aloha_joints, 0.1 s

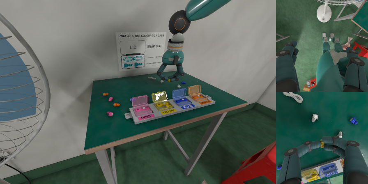R joints 89 97 -109 107 86 -53 165, 384 -494 42, 7 -12 -99, -71 -71 4, 4, tips 0 -12 129, 12 8 130, -12 11 131. L joints 152 79 -109 138 -49 76 -15, 259 169 317, 0 0 -100, 0 -100 0, 126, tips 0 75 145, 12 -74 147, -12 -74 147. Torso joints 472. Base. Head -45 31. Camera 171 -64 246, 61 -61 -51, -71 -71 0
[2.661, 1.387, -1.896, 2.404, -0.862, 1.326, -0.258, 1.00, 0.000, 0.075, 0.145, 0.012, -0.074, 0.147, -0.012, -0.074, 0.147, 1.557, 1.700, -1.900, 1.876, 1.493, -0.932, 2.886, 0.03, 0.000, -0.012, 0.129, 0.012, 0.008, 0.130, -0.012, 0.011, 0.131, 0.472, 0.000, 0.000, 0.000, -0.786, 0.540]

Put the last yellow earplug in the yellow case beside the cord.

[2.660, 1.387, -1.896, 2.404, -0.862, 1.326, -0.258, 1.00, 0.000, 0.075, 0.145, 0.012, -0.074, 0.147, -0.012, -0.074, 0.147, 1.583, 1.755, -1.865, 1.991, 1.483, -0.969, 2.630, 0.01, 0.000, -0.009, 0.129, 0.012, 0.008, 0.130, -0.012, 0.008, 0.130, 0.472, 0.000, 0.000, 0.000, -0.785, 0.540]
